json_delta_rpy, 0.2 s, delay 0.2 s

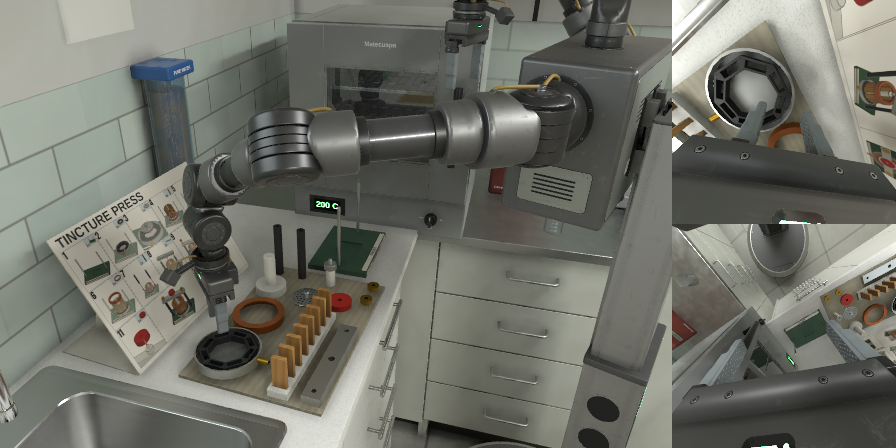R 316 -21 1386, 0 0 -100, 0 100 0, 110. L 541 522 982, 0 0 -100, 90 -43 0, 48. Base. Camera -175 1094 1650, 53 -71 -46, -80 -60 0

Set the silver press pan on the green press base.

{"left": {"position": {"x": -0.9, "y": -2.0, "z": -13.0}, "rotation": {"roll": 0.0, "pitch": 0.0, "yaw": -1.7}}}
